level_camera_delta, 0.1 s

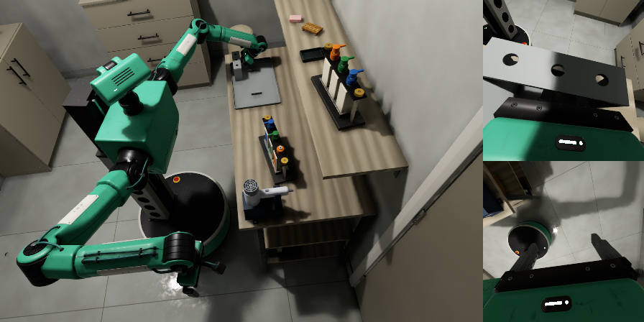R -221 919 234, 0 100 0, -11 0 -99, 110. L -157 1221 1518, -75 65 -12, -15 0 99, 33. Base. Camera 1250, -8 82 56, 99 10 0

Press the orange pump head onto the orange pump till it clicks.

R499499501500500500500 L498503501500500501491 B500500500
